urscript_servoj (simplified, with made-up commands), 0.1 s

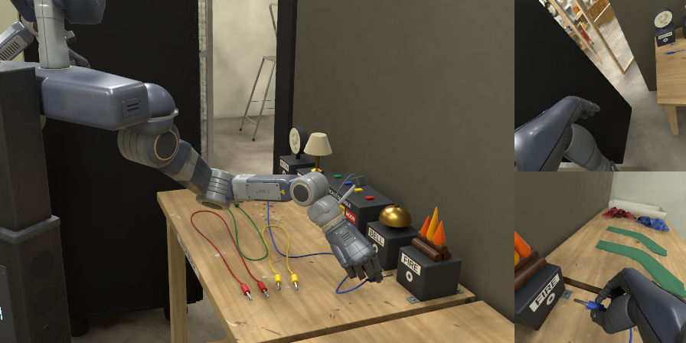R joints 7 52 80 98 -53 -57 43, 278 -666 65, 37 -31 -87, -65 -76 0, 2, tips 16 35 124, 16 58 125, 6 45 63, -10 42 56, -22 42 51. L joints 85 97 -44 109 95 -98 28, 389 336 344, 0 0 -100, -100 0 0, 96, tips 15 12 123, 21 -106 124, 4 -106 125, -13 -107 122, -28 -104 102. Torso joints 576. Base. Camera -779 -976 676, 82 47 -33, 51 -86 2
right: servoj([0.1282, 0.9135, 1.3897, 1.7095, -0.9271, -1.0032, 0.7522])
right: rq_move(250)
right: set_thumb([0.016, 0.035, 0.124])
right: set_index([0.016, 0.058, 0.125])
right: set_middle([0.006, 0.045, 0.063])
right: set_ring([-0.010, 0.042, 0.056])
right: set_little([-0.022, 0.042, 0.051])
left: servoj([1.4779, 1.6945, -0.7734, 1.9027, 1.6641, -1.7020, 0.4911])
left: rq_move(0)
left: set_thumb([0.015, 0.012, 0.123])
left: set_index([0.021, -0.106, 0.124])
left: set_middle([0.004, -0.106, 0.125])
left: set_ring([-0.013, -0.107, 0.122])
left: set_little([-0.028, -0.104, 0.102])
set_torso([0.576])
set_base([0.000, 0.000, 0.0000])

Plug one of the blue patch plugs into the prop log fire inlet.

right: servoj([0.1383, 0.9148, 1.3917, 1.6191, -0.9707, -0.9441, 0.8306])
right: rq_move(255)
right: set_thumb([0.017, 0.049, 0.119])
right: set_index([0.018, 0.044, 0.119])
right: set_ring([-0.010, 0.043, 0.056])
right: set_little([-0.021, 0.042, 0.051])
left: servoj([1.4782, 1.6927, -0.7756, 1.9046, 1.6620, -1.7008, 0.4909])
set_torso([0.577])
set_base([0.000, 0.000, 0.0003])
